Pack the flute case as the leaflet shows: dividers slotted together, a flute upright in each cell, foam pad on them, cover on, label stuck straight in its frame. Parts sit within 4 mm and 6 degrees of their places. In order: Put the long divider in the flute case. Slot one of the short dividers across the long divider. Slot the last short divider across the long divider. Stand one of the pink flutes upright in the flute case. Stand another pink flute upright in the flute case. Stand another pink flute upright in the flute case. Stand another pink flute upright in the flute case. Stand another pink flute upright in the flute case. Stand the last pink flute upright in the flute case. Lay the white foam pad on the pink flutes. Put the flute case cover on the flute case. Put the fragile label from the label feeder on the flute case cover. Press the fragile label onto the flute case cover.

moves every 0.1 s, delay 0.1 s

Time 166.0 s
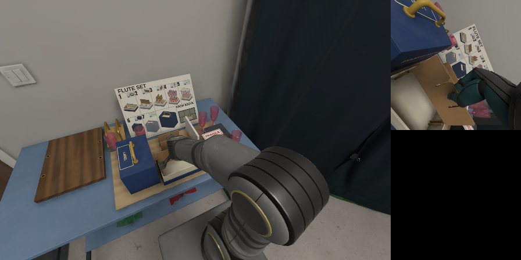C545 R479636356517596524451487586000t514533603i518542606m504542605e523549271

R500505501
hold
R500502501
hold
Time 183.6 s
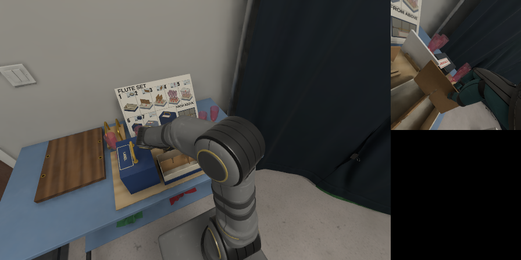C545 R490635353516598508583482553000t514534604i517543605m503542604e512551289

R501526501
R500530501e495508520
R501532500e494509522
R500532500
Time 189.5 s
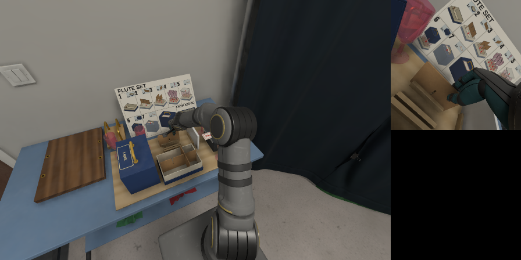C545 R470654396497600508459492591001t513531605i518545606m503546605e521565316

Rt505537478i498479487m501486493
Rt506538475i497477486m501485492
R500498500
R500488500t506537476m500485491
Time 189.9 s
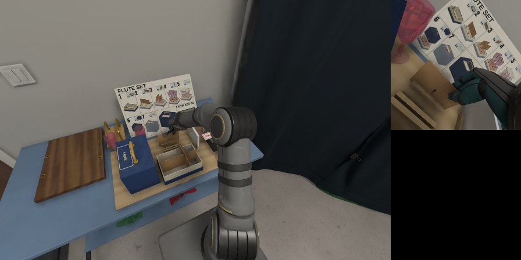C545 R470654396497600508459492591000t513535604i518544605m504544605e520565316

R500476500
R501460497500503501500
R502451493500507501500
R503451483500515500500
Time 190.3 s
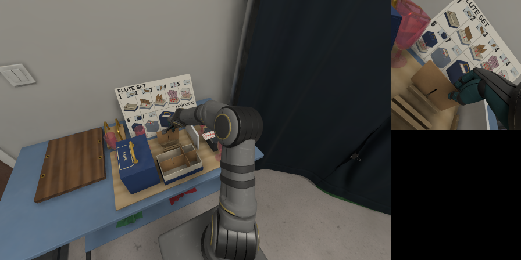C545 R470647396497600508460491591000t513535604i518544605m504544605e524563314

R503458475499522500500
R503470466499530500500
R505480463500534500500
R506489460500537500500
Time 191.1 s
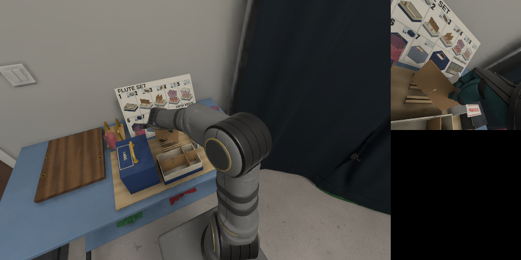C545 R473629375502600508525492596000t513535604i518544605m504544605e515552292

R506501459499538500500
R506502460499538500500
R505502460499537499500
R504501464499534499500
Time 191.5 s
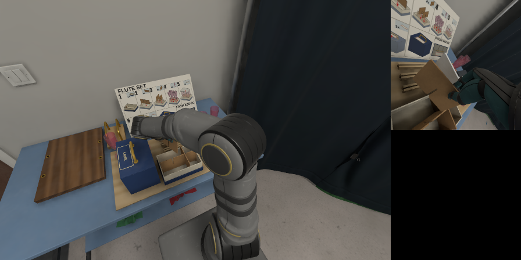C545 R475630361505600507564492576000t513535604i518544605m503544605e513552291

R504501469499530499500
R504501477499523500500
R503501484499516500500
R502501491499509500500
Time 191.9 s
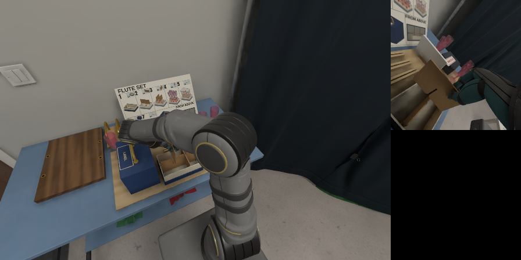C545 R476630349507600504587492548000t513535604i518544605m503544605e511553293

hold
hold
hold
hold
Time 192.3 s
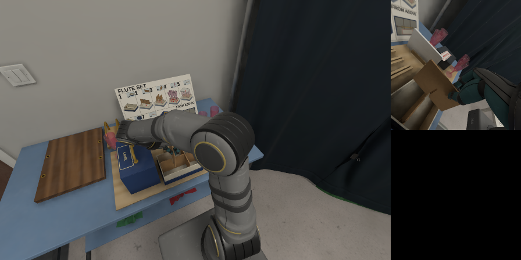C545 R477630347507600503591492541000t513535604i518544605m503544605e511553294

hold
Rt506535477m502484490
hold
hold
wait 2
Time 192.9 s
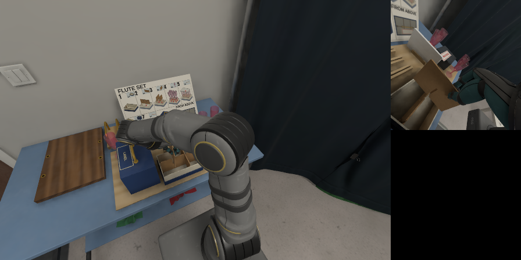C545 R477630347508600503591492541000t513535604i518544605m503543605e511553294

Rt505536477
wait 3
R499501501500495497500
R499502501500491495500
R499502500500490495500
R499503500500493496500
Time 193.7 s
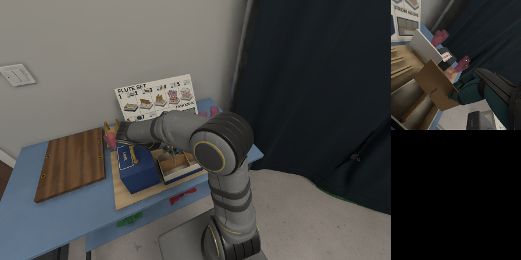C545 R476631347510599503589489545000t513535604i518544605m503543605e510553294

R500505500
R500509500500498499500
R501512501
R501515501
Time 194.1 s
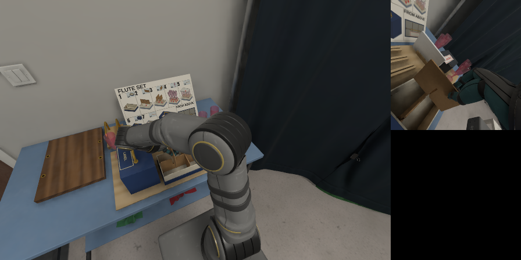C545 R476632347513599504585486551000t513535604i518544605m503543605e510553294

R500517501
R500520501
R500526500
R501531500
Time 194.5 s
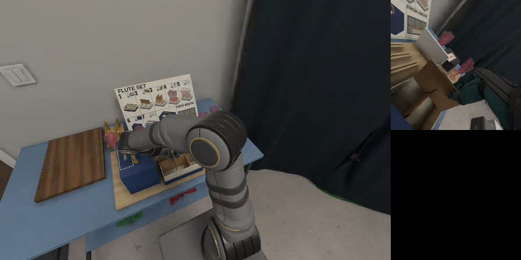C545 R476638347513599504585486551000t513535604i518544605m503543605e508555297

R501533500
R501531501
R500525501e494511516
R500518501
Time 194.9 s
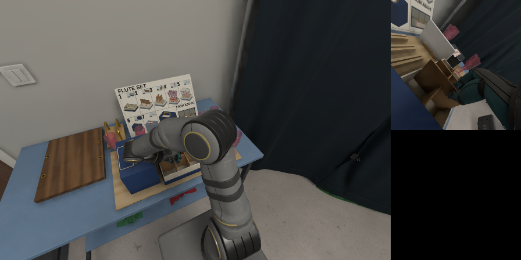C545 R476649347513599504585486551000t513535604i518544605m503543605e505558303

R500510500
hold
hold
hold
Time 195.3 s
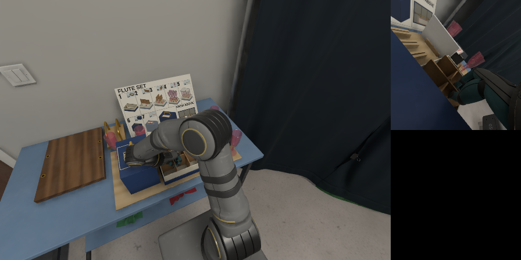C545 R476653347513599505585486551000t513535604i518544605m503543605e504560306

hold
Rt503520491i499488494m501492495
R501500501t500501500i500499500m500499500
Rt500499500i500501500m500501500
Rt500499500i500501500m500502500
Rt500499499i500502499
R500499500t500498500i500503500m500503500
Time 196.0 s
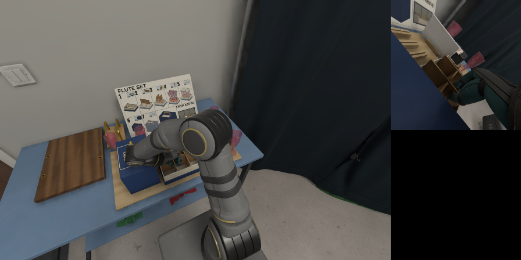C545 R476653347513599504585486551001t513532605i518546605m503545605e505560306

R500490500t500491500i500509500m500509500
R500478500t500485500i500515500m500514500
R499463502t500482500i500518500m500515500
R497454504500499500500t499482500i500519500m500517500
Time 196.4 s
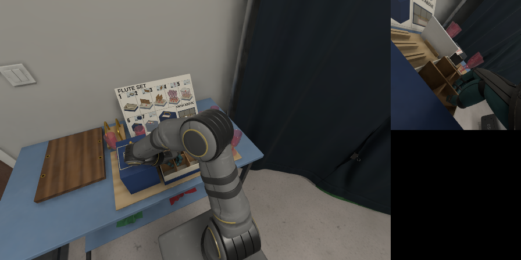C545 R476650347513599504585486551015t513526605i518554605m503553605e505559304

R491452509500497501500t499482500i500518500m500519500
R484457515499495501500t500485500i500514500m500517500
R475466523498492502500i500507500m500511500
R467476529498489502500
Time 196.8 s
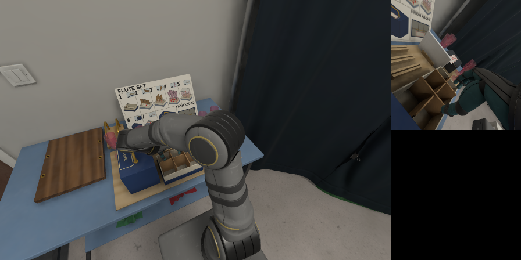C545 R473635349512599505584487553057t512505605i518576605m503574605e508555298

R460486535498487503500
R456494540498485504500e484521530
R453499543498484504500e481526532
R452501544498484504500e478529531
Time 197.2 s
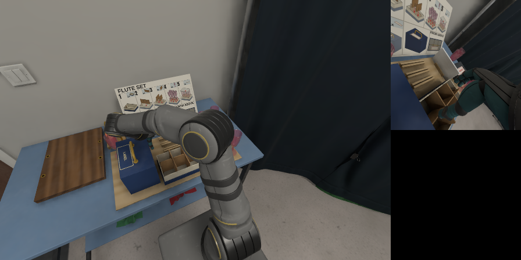C545 R460628360509600503575491565066t513500605i518578605m503579605e504559304

R451501543499484504500e474532527
R452501541499484504500
R457502537499486504500
R463501533499488504500
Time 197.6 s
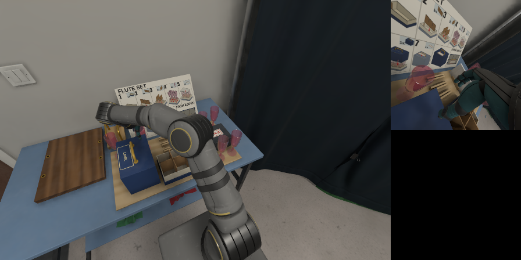C545 R444629375504600501562496578066t513500605i518578605m503579605e495571314

R473501525499491503500
R482501517500493503500
R490501509
hold
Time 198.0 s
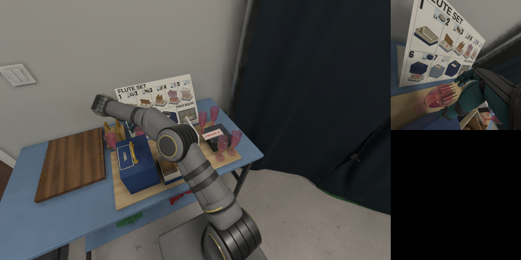C545 R433629384501600499552500585066t513500605i518578605m503579605e487581318

hold
hold
hold
R501505501t500505500i500494500m500495500
R500512501t500511500i500488500m500489500
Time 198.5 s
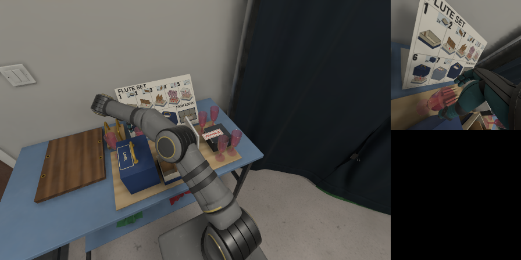C545 R432629385500600500551500586066t513500605i518578605m503579605e487582318

R500519501t500511500m500488500
R500521501t500505500i500497500m500499500
R501518500t501518498i499489499m500495499
R501513501t500507499i499495499
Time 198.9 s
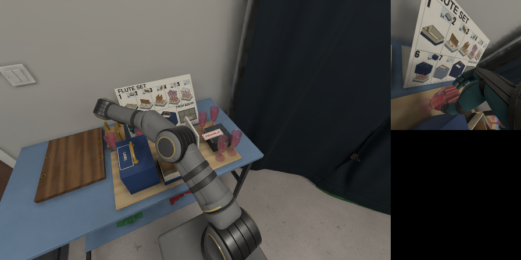C545 R431635385500600500551500586046t513509605i518568605m503569605e486583319

Rt501521496i499484497m500490498
R501504501t502530491i499479495m500487497
Rt501524494i500485497m500491498
Rt500518496i500489498m501492499
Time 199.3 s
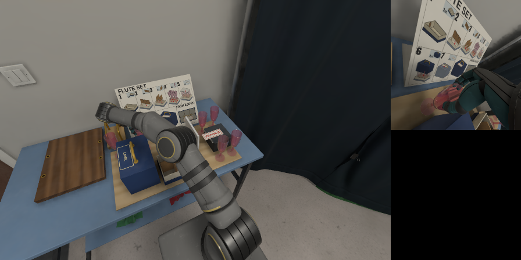C545 R431638386500600500551500586037t513514604i517563605m503566604e486584319

Rt500512498i500492499m501494500
Rt500508499i500495500m501495500
Rt499506500i500497500m500496500
Rt499504500i500498500m500497500
Rt499503500m500498500
Rt499502500i500499500
hold
R500499500t500504500
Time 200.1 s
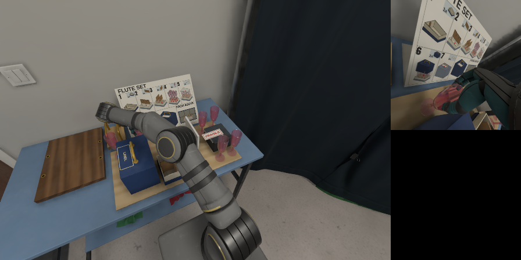C545 R431638386500600500551500586040t513512605i518563605m503566605e486584319

R501490501t500509499i500497500m500497500
R502480502t501514498i499494499m500495499
R507472505500499500500
R514470508500498500500t501509499i499495499
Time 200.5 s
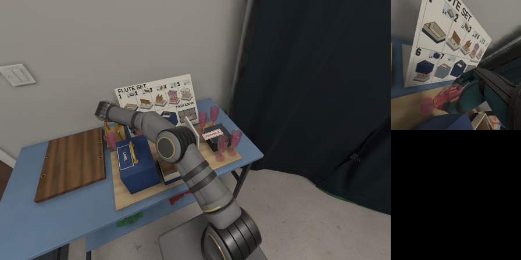C545 R432636386500600500551500586040t513513605i518563605m503567606e486583319

R525470513500496500500
R533470515500496500500e528479502
R536472510500495500500t500509499
R535474500500495500500
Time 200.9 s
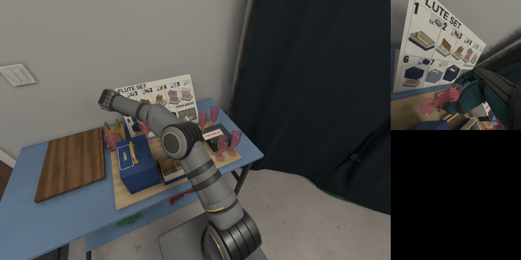C545 R438625389500600500548500588039t513513605i517563605m503566605e492578319

R531478486500495500500t500511498i500494499m501494499
R528481472500495500500t500512498i500493499
R526483458499495500500t500513498
R527485449499495499500
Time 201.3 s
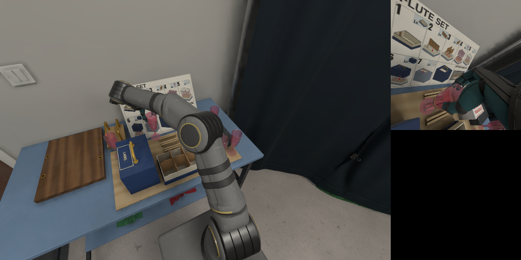C545 R449617386499600501543500591039t513513604i518563605m503566605e504566314

R527489443499496499500
R527494440
R527498440499498500500
R526500441
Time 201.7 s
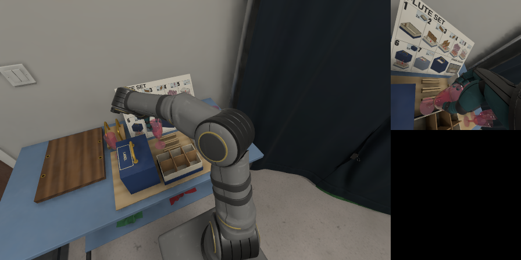C545 R458613368500600501537499593039t513513604i518563605m503566605e513553296

R524501447499498500500
R520501454
R515500467
R510500478e500503467
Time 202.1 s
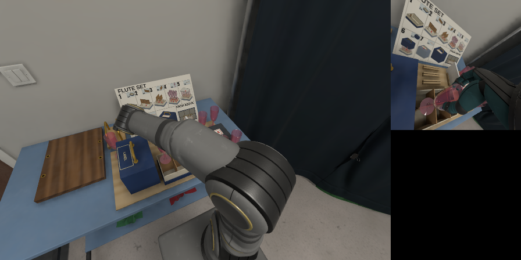C545 R466614349499600501535499593038t513513604i518563605m503566605e516549271

R505499489
hold
hold
hold
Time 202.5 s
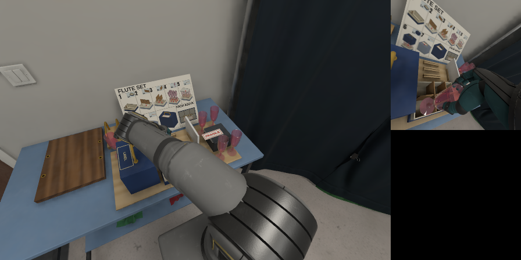C545 R469614343500600500535500594038t513513604i518563605m503566605e516550262

hold
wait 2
R499501501500500499500
R497503501500500498500
hold
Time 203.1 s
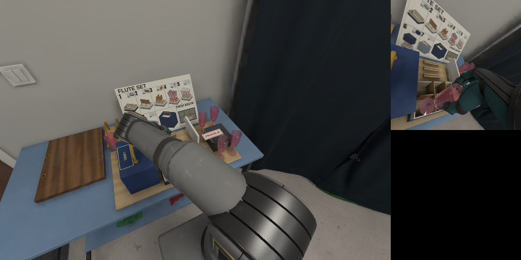C545 R469614343500600500535500593038t513513604i518563605m503566605e516550262

R498503502501500498500
R499505502t502513498
R500508501
R501511502
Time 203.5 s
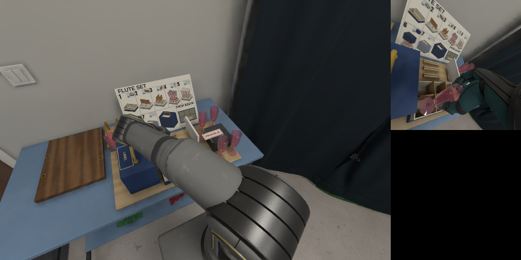C545 R468615343502600501536498593038t513513604i518563605m503566605e515550265

R501512503
R501513504
R501513505
R501514504
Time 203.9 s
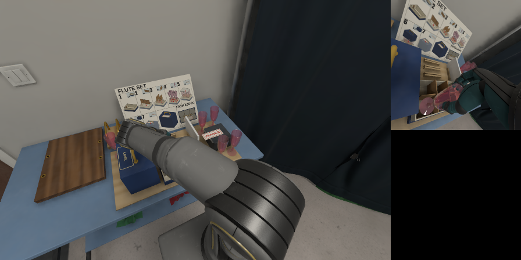C545 R468620344502600501536498593038t514513604i518563605m503566605e515549267

R501516502
R501521500
R500526500
R500529500
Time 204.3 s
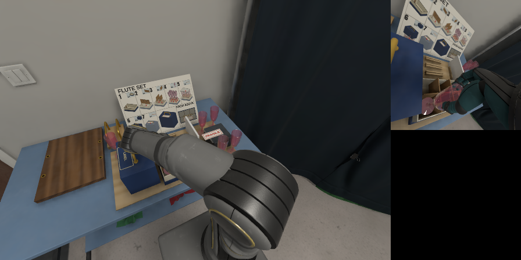C545 R468626344503600501536498593038t514513604i518563605m503566605e515549270

R500527500
R500522500
R500516500
R501510501
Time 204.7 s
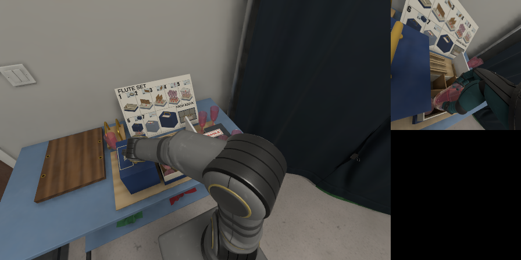C545 R468635344503600501536498593038t514513604i518563605m503566605e515549277

R501506501
R501503501t500513498m500494499
R500502501
R500502500
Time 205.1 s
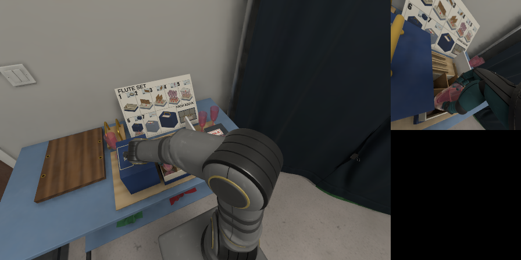C545 R468637344502600501535498593038t514513604i518563605m503566605e515549279

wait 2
R501501501t500509499i500495499m500495499
R501500501t500503500i500498500m500498500
Rt500499500i500501500m500501500
Rt500499500
R502501500t500498500i500502500m500502500
R503499500t500498500i500503500m500503500
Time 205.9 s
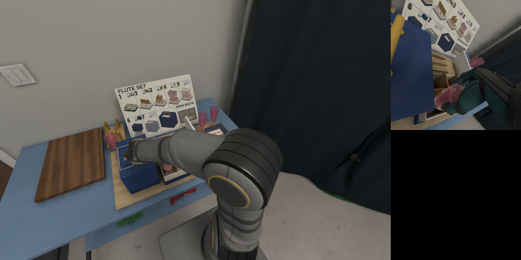C545 R468637344502600501535498593041t514512604i518564605m503567606e515549279

R502489500t500495500i500507500m500506500
R501477500t500490500i500512500m500510500
R498464502500499500500t499490500i500511500
R494458503499498500500i500508500
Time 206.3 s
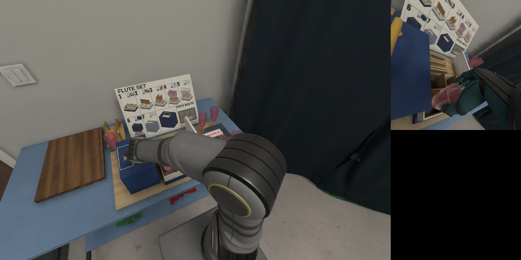C545 R469634343502600501536498593052t514507605i518571605m503573606e515549276

R485460507499495500500
R476468511499492500500m501501500
R464480517500488501500
R453489522500484501500
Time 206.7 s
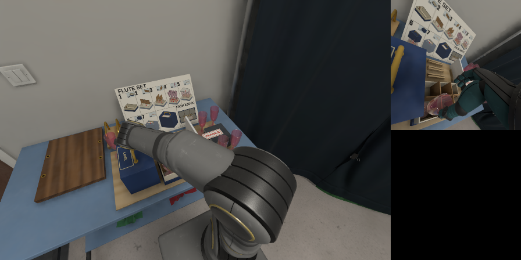C545 R464621345502600500531499595066t513500605i518578605m503578606e515549272

R445496525500482501500
R440499527500480501500
R439501527500480501500
R438501528500480501500
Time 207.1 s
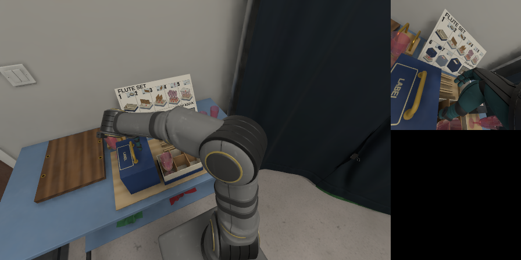C545 R447618353502600500511500599066t513500604i518578605m504579606e513552292

R438500528500480501500
R438500528500479501500
R438500527500479502500
R440501526501480502500
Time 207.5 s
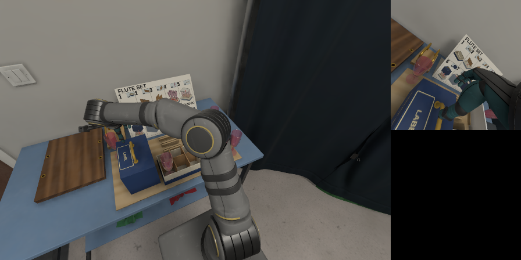C545 R425618362502600499487501599066t513500604i518578605m504579606e504562309

R446505524501482502500
R455511520501485501500
R467520515501488501500
R477527510501492501500
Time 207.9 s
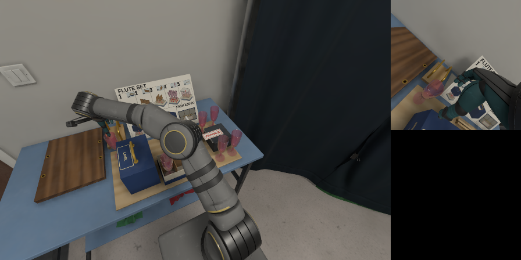C545 R406619371501600499466501594066t513500604i518578605m504579606e489576316

R487526506501495501500
R494521503e497512506
R498512502e501506505
hold
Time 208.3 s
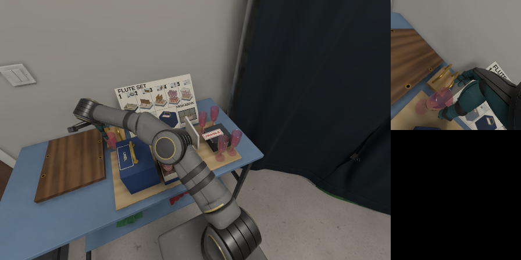C545 R400628373501600500459500591066t513500604i518578605m504579606e484584317

hold
R501500500
hold
hold
R501505500t500503500i500497500m500498500
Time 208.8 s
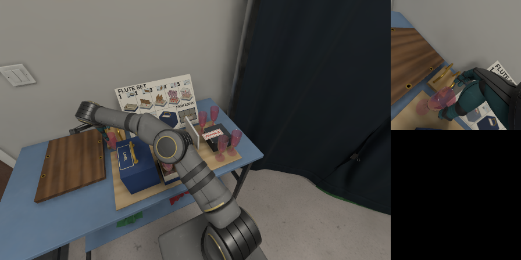C545 R400630374500600500459500591066t513500604i518578605m504579606e485585318

R501512500t500508500i500491500m500492500
R501518501t500512500i500488500m500488500
R501520501t500506500i500497500m500498499
R501518500t501519498i499489499m500494499
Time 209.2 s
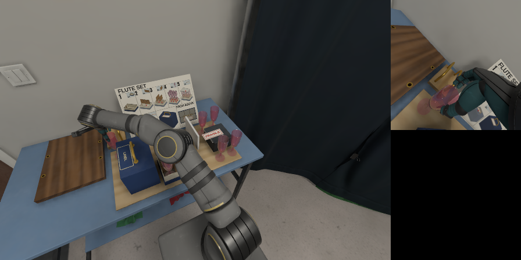C545 R400634374500600500459500591049t513508605i518569605m504570606e485585319

R501513500t500502500i500498500m500497500
R501507500t500507500i500494500m500496500
Rt501519496i500486498m500492499
Rt502528492i499482496m500491498
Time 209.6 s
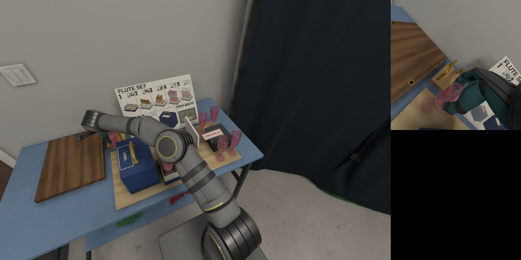C545 R400638374500600500459500591041t513513605i518566605m504568605e485586319

Rt502520496i499488498m500493499
Rt501515497m500492499
Rt501510498i500492499m500494499
Rt500507499i500494499m500495499
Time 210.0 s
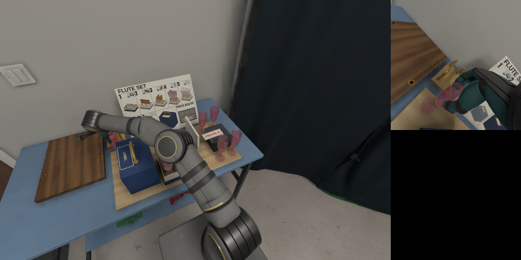C545 R400638374500600500459500591038t513515604i518564605m503567605e485586319

Rt500505500i500496500m500496500
Rt500504500i499497500m500497500
Rt500503500i499498500m500498500
Rt500503500i500499500
R501498501t500505500i500498500
R502490501t501510498i500496499m501497499
R503480501t501514498i500493499m501495499
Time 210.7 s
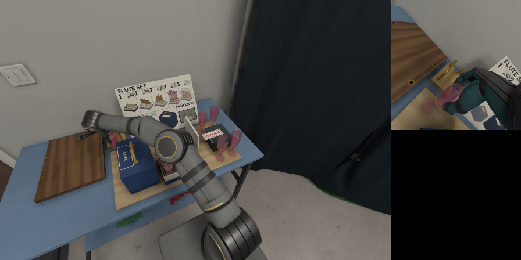C545 R400638374500600500459500591041t512512605i518564605m503567605e485586319

R509475504500502500500
R517477507500504500500t501513498i499492499m500494499
R530481513500507500500i499492499
R541483518499509500500
